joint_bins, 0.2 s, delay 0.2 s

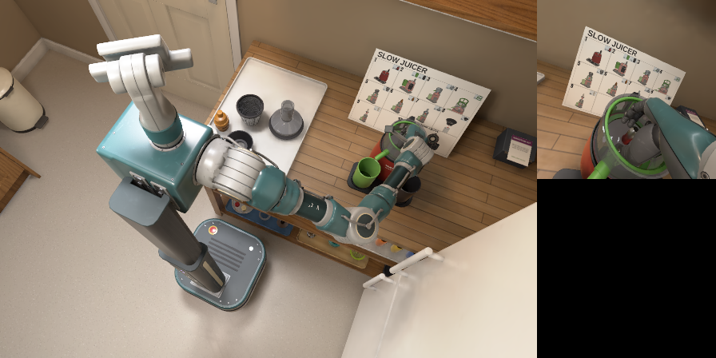R joints 14 58 -9 68 77 -44 -7, 558 -512 983, 12 22 -97, 98 -20 8, 38, tips 15 21 125, 24 74 125, 6 74 125, -10 42 65, -22 39 59. Torso joints 876. Base. Camera -212 -374 2151, 35 17 -92, 43 -90 0

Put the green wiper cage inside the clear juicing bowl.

126 134 130 136 127 124 136 111 127 127 128 128 128 128 128 128 128 128 128 129 128 128 128 128 128 128 128
